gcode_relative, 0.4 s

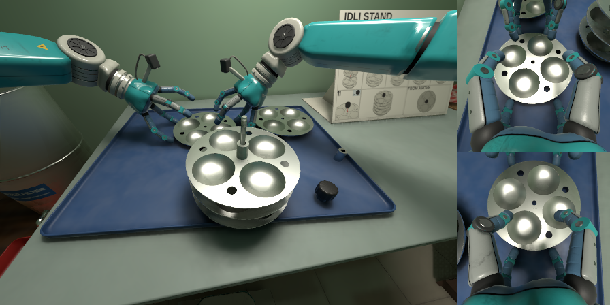R 536 -47 37, 1 60 -80, 70 -57 -42, 85, tips 0 -50 123, 49 0 123, 0 49 123, -49 0 123. L 537 81 51, -2 -78 -62, -72 -42 55, 113, tips 0 64 123, 63 0 123, 0 -63 123, -64 0 123. Base. Head -6 42. Camera 160 -9 257, 74 -8 -67, -10 -99 0

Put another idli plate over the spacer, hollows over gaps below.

T1 G91 G1 X0.0 Y-0.2 Z-2.4 A0.0 B0.0 C0.0 S85.7
T2 G91 G1 X0.0 Y-0.6 Z-2.1 A0.0 B0.0 C0.0 S114.9
T2 M100 (middle) 0.0 -1.0 -0.4
